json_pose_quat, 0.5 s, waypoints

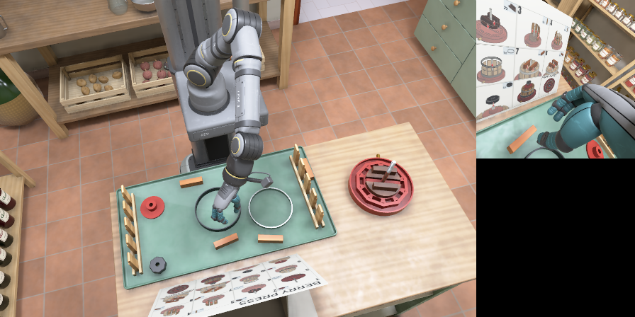R 541 -28 187, 14 8 -99, 42 -91 -2, 28, tips 13 19 105, 20 59 105, 5 60 105. Base. Camera 942 -51 1128, -51 8 -85, 24 97 -5
{"arm": {"position": [0.541, -0.028, 0.187], "rotation": [0.025, -0.973, -0.216, -0.077], "gripper": 0.028, "thumb": [0.013, 0.019, 0.105], "index": [0.020, 0.059, 0.105], "middle": [0.005, 0.060, 0.105]}, "base": [0.000, 0.000, 0.000]}

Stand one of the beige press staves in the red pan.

{"arm": {"position": [0.555, -0.233, 0.213], "rotation": [0.003, -0.997, -0.072, -0.026], "thumb": [0.012, 0.019, 0.105]}}
